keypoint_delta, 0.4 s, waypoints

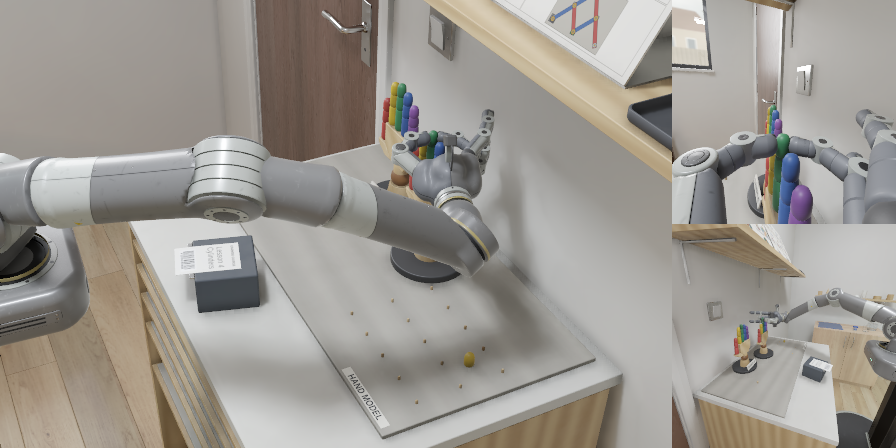R 168 856 1438, -10 -10 99, 100 1 10, 10, tips 0 -19 157, 30 94 176, 0 14 159, -30 95 176. Base. Camera 1127, 0 59 81, 100 0 0

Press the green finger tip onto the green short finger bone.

R500508500510502502491502500t500514492i500500500m500479487r500500500 B500500500
